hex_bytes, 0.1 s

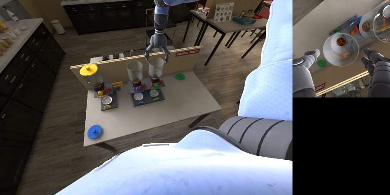R 81 465 675, 0 100 1, -94 -1 34, 128, tips 0 -76 177, 15 74 178, -15 74 179. Base. Head -15 56. Camera 931, 0 83 56, 100 0 0

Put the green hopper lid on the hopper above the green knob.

7977C07BA80080080031B8008447FF8007BF8028007D4801800800800800800
